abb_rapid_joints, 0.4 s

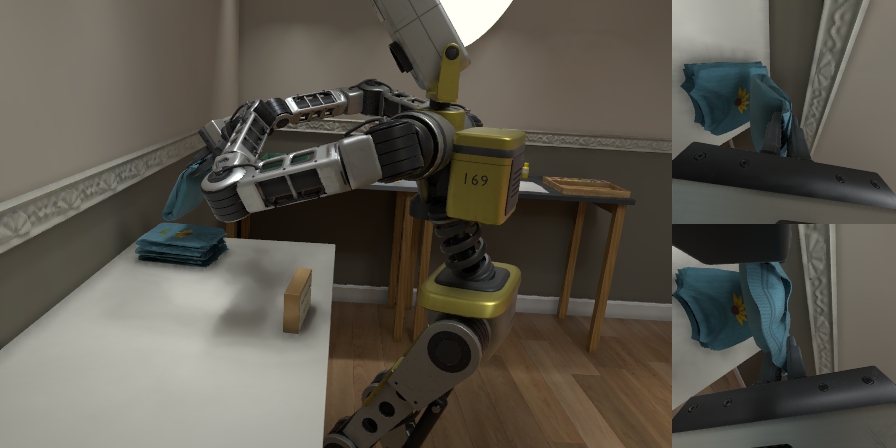R joints 103 24 -106 89 61 -42 -34, 620 -9 1017, 70 36 -62, 55 29 78, 8. L joints 68 20 -60 100 21 -98 -25, 586 93 1017, 77 14 -63, 62 11 78, 9. Torso joints 378. Base. Camera -274 1095 1255, 42 -87 -27, -89 -45 6
T_ROB_R: MoveAbsJ [103.4,24.1,-105.5,88.8,61.2,-42.3,-34.0], vmax, fine, tool0;
T_ROB_R: g_MoveTo 8.4;
T_ROB_L: MoveAbsJ [68.3,20.0,-59.6,100.0,21.1,-98.3,-25.0], vmax, fine, tool0;
T_ROB_L: g_MoveTo 9.0;
Set_torso [377.7];
Set_base [0.0,0.0,0.0];

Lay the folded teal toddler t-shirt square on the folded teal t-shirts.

T_ROB_R: MoveAbsJ [103.4,24.0,-105.5,88.7,61.2,-42.3,-34.0], vmax, fine, tool0;
T_ROB_R: g_MoveTo 4.2;
T_ROB_L: MoveAbsJ [68.3,20.0,-59.6,99.9,21.1,-98.3,-25.1], vmax, fine, tool0;
T_ROB_L: g_MoveTo 5.1;
Set_base [19.3,0.0,0.0];
